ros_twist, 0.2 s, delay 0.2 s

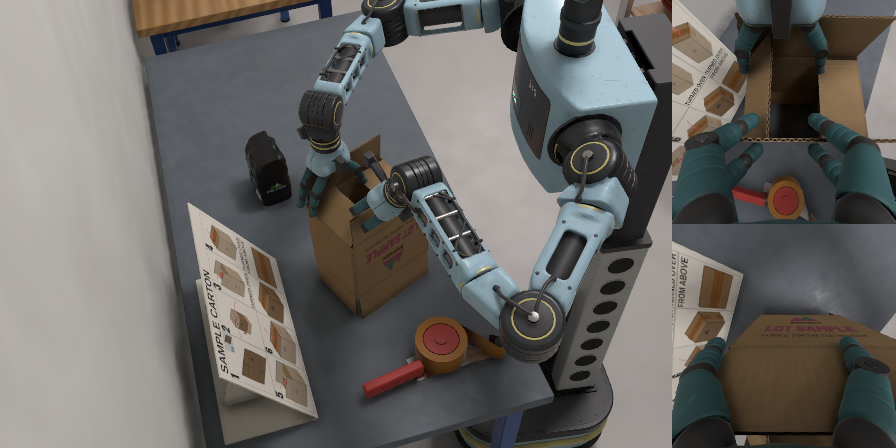R 490 -39 1036, -1 2 -100, -84 -54 0, 112, tips 19 -69 130, 19 66 131, -19 68 130, -19 -67 131. L 415 74 1090, 28 -46 -84, -85 -53 1, 49, tips 19 33 131, 19 -33 131, -19 -31 130, -19 35 130. Base. Camera 506 1007 2192, -1 -64 -77, -99 10 -7

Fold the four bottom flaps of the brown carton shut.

right_twist: {linear: {x: 0.000, y: 0.000, z: 0.000}, angular: {x: 0.00, y: 0.00, z: 0.00}}
right_gripper: {position: 0.112}
right_thumb: {thumb_x: 0.001, thumb_y: 0.006, thumb_z: 0.000}
right_index: {index_x: 0.000, index_y: 0.000, index_z: 0.000}
right_middle: {middle_x: 0.000, middle_y: 0.000, middle_z: 0.000}
right_ring: {ring_x: 0.000, ring_y: 0.004, ring_z: 0.006}
left_twist: {linear: {x: 0.000, y: 0.000, z: 0.000}, angular: {x: 0.00, y: 0.00, z: 0.00}}
left_gripper: {position: 0.050}
left_thumb: {thumb_x: 0.000, thumb_y: 0.000, thumb_z: 0.000}
left_index: {index_x: 0.000, index_y: 0.000, index_z: 0.000}
left_middle: {middle_x: 0.000, middle_y: 0.000, middle_z: 0.000}
left_ring: {ring_x: 0.000, ring_y: 0.000, ring_z: 0.000}
cmd_vel: {linear: {x: 0.000, y: 0.000}, angular: {z: 0.00}}
